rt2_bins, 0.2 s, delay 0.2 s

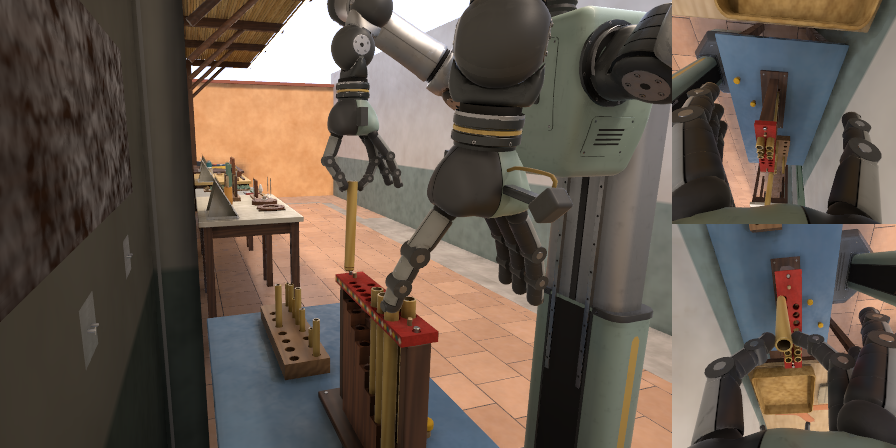R 447 -42 483, -1 0 -100, -100 0 1, 15, tips 0 -18 145, 23 83 143, 0 15 146, -23 82 143. L 476 356 415, -1 -17 -99, 100 -1 -1, 126, tips 0 76 145, 23 -74 147, 0 -74 147, -23 -74 147. Base. Camera 728 721 567, -30 -93 -20, -95 31 0

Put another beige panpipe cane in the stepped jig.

0 127 153 127 128 128 128 254 128 128 128 128 128 128 128 128 128 128 128 128 128 128 128 128 128 128 0 128 128 128 128 128 128 128 128 128 128 128 128 128 128 128
